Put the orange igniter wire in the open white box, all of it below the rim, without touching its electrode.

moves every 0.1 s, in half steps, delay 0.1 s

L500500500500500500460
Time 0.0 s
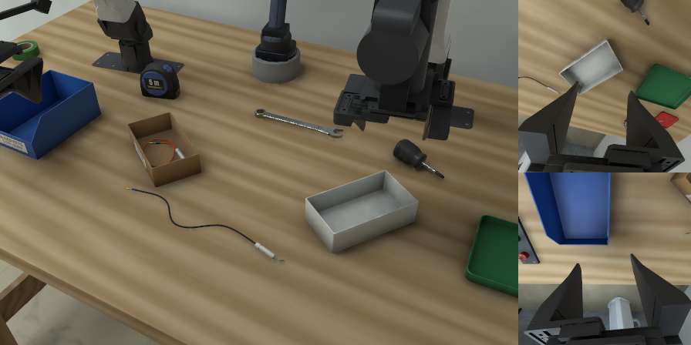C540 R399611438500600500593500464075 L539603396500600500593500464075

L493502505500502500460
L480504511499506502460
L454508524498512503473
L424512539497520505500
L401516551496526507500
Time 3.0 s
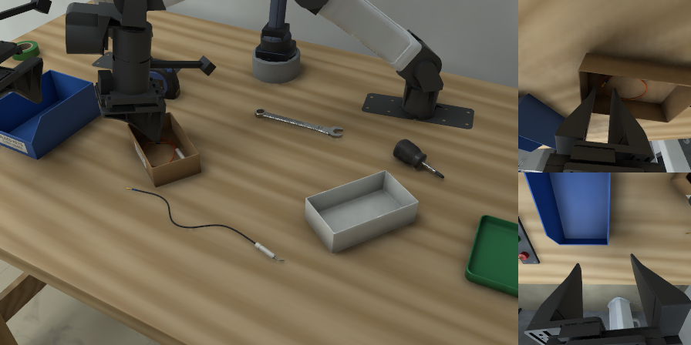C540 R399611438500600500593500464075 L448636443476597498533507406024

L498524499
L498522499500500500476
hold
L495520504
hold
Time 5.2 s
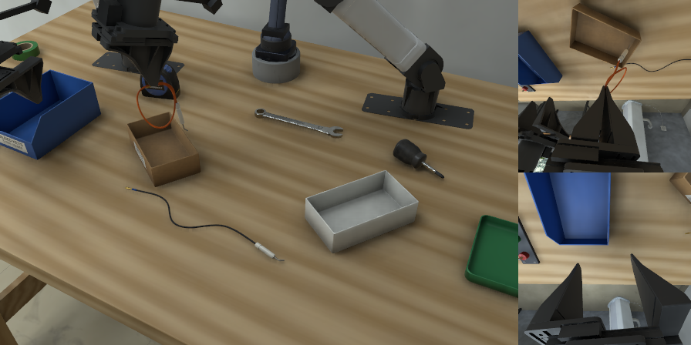C540 R399611438500600500593500464075 L455599429466593489554510417002

L500500500500498500500
hold
L501502498
L501502498500500500500
hold
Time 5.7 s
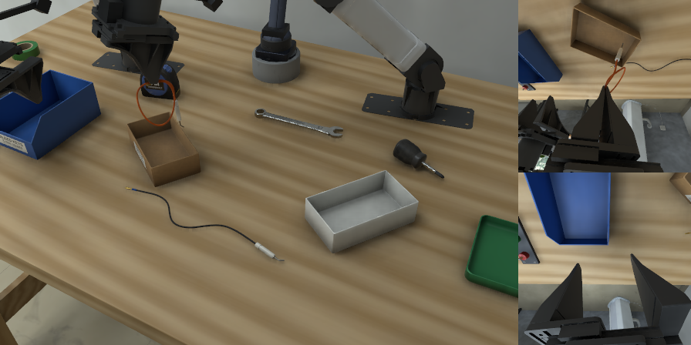C540 R399611438500600500593500464075 L455599429466594489555510417002

hold
hold
hold
L507496495499496502500
L519496488499492502500
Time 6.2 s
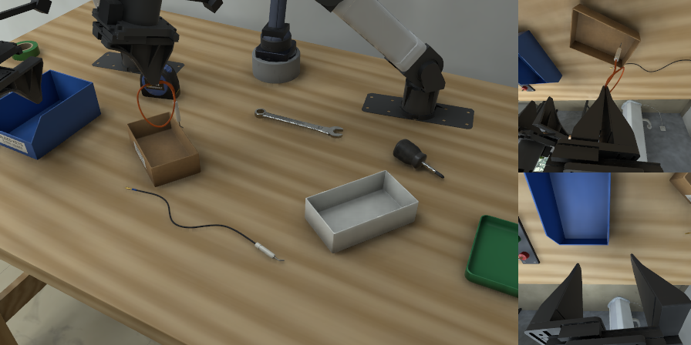C540 R399611438500600500593500465075 L455599429466594489555510417002

L540500479502484501500
L562502469502476501500
L587500458503466499500
L603500451503460499500
L611500449503456499500
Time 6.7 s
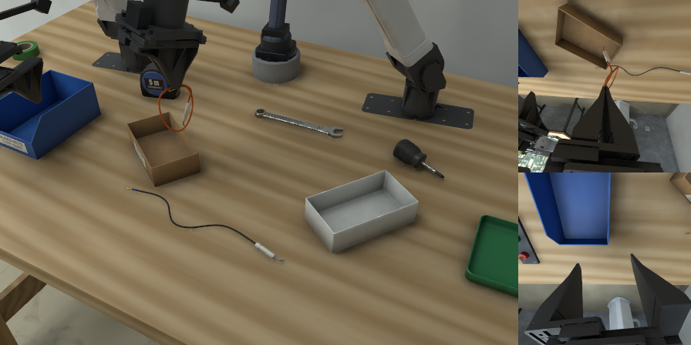C540 R399611438500600500594500465075 L469599423469594485569511429002

L614500448503454499500
L617500446503454499500
L617500446503454499500
L620502445503454499500
L619504447503454499500
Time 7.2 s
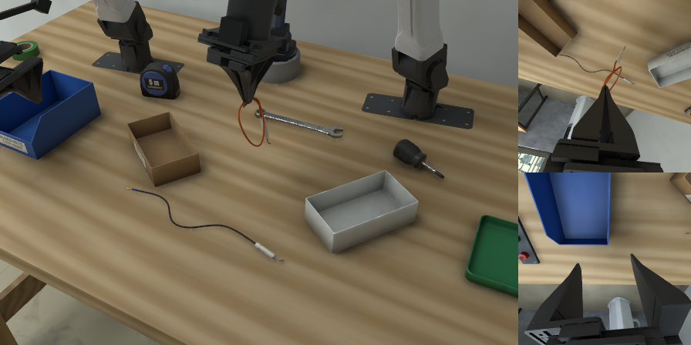C540 R399611438500600500594500465075 L499599409478594476592512462002

L621502448503454499500
L620500449503454499500
L617500446503454499500
L612504447503454499500
L600518459503462499500
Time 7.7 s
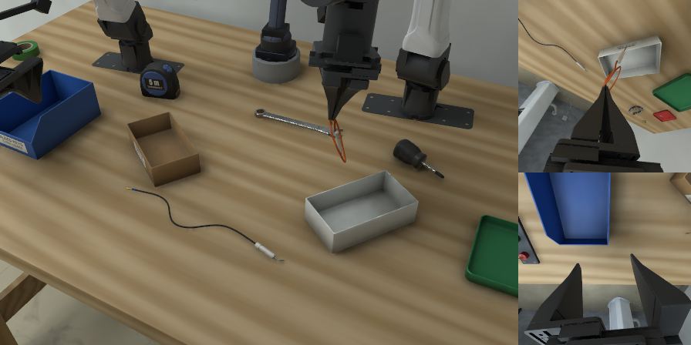C540 R399611438500600500594500465075 L524599398487595472599511494002

L584536475503470499500
L563558491500482500500
L541572501500490500500
L518572506
L496564502
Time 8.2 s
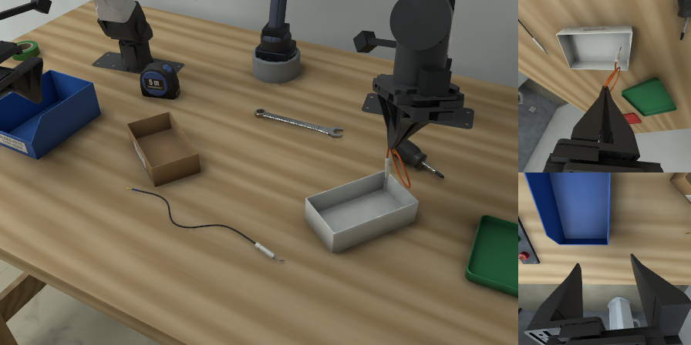C540 R399611438500600500594500465075 L540612394493595471599511513002

L468552495
L444546486
L430548480502500501500
L430554480
L442562485
